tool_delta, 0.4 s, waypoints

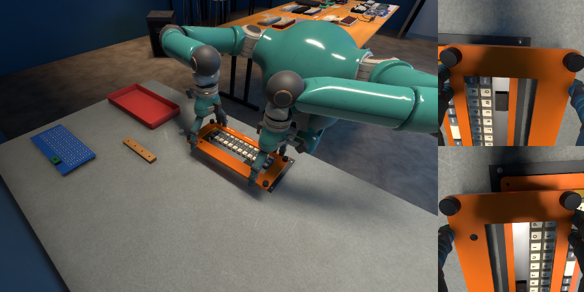R -28 437 511, 0 100 2, 63 -2 78, 121, tips 0 -70 146, 12 69 147, -12 69 147. L 136 437 376, 2 100 2, -64 3 -77, 121, tips 0 70 146, 12 -69 147, -12 -69 147. Base. Camera 501, 1 69 72, 100 -1 0

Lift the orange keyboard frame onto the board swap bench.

R479410506500500499485t500545502i500464504m500463504 L520591504498500500485t500454501i500537504m500536504 B500500500
